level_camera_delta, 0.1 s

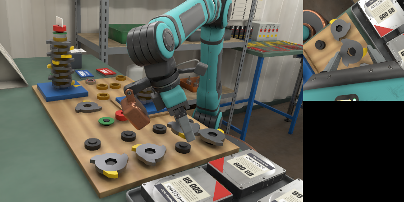R 106 314 618, 44 89 8, 18 0 -98, 81. Camera 1255, 3 38 93, 100 -8 0

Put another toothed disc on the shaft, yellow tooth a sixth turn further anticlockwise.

R487433528500521500485
